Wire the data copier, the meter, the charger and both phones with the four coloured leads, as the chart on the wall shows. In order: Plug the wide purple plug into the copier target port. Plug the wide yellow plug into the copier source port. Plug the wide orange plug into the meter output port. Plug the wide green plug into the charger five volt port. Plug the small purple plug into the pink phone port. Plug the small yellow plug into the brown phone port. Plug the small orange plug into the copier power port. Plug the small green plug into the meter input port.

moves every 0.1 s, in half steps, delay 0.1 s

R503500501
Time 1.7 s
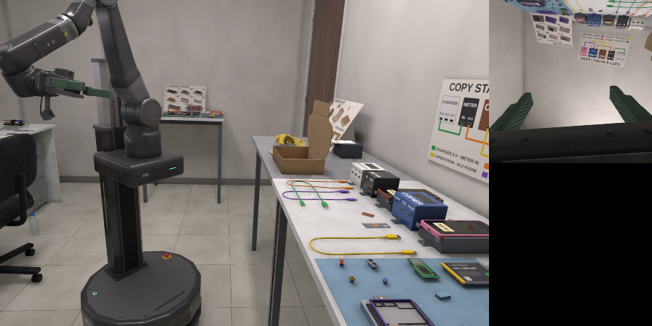C515 R400512459597507477521521595110e377437526

B502498501
B508494505
R502500499 B515487510
B523481515
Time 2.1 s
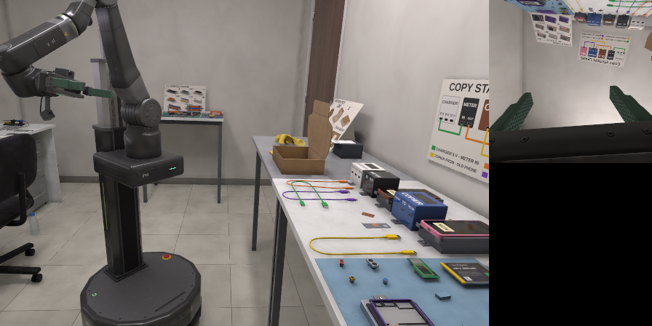C515 R403512456597507478520522596110e378437522

B530475519
B537471523
B542467527
B546463530
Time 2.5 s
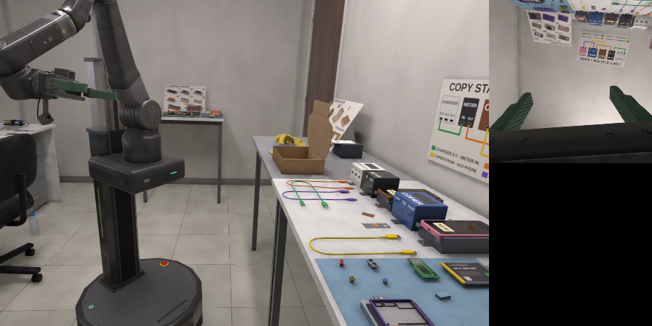C515 R417512435599507486512521597110e386437502

B550460532
B552459533
B553459534
B553459534
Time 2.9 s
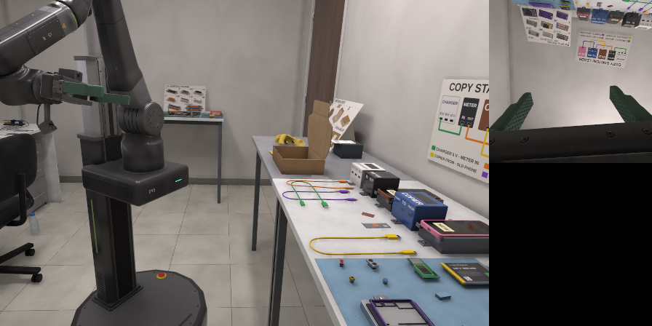C515 R435512414600507495504521598110e400437475

B552459533
B549461532
B545464529
B540468526
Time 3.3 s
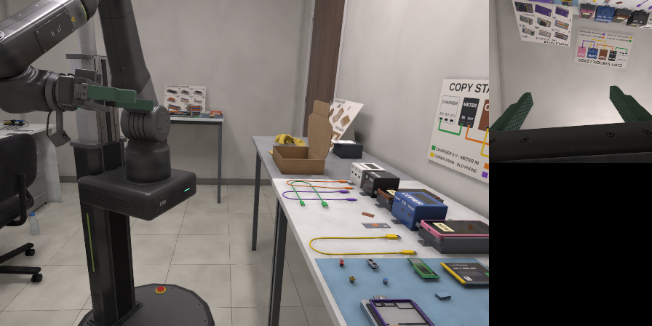C515 R457512392600507505494521598110e415437450

B534473522
B528478518
B521483514
B513489509
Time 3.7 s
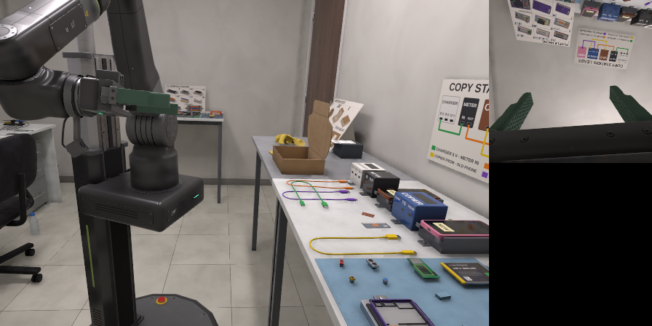C515 R471512381599507510488521597110e426437436

B505495504
hold
hold
hold
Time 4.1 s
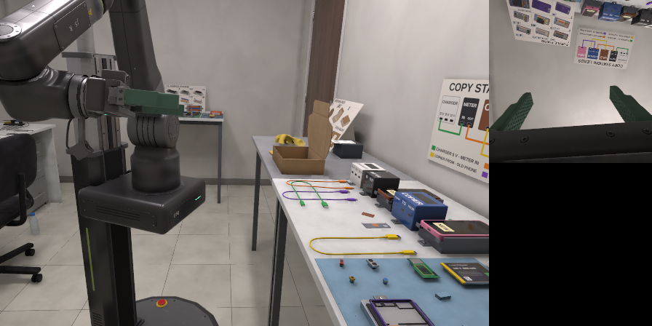C515 R472512380599507511488521597110e427437435

hold
hold
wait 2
R502500504
R508502506498498502500
